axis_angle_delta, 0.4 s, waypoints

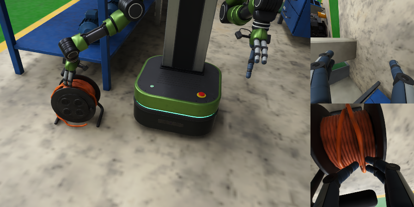R 265 -554 266, 12 -19 -97, 99 12 10, 14, tips 0 -16 145, 12 15 146, -12 15 146. L 429 280 604, 77 0 -64, -64 0 -77, 126, tips 0 75 145, 12 -74 147, -12 -74 147. Camera 1296 75 1042, -78 -13 -61, -21 98 7

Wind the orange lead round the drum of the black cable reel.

right position: 0.3 -0.5 -2.0; rotation: 0.54 0.78 -0.32 0.1; gripper: 1.4; thumb: 0.0 0.0 0.0; index: 0.0 0.0 0.0; middle: 0.0 0.0 0.0
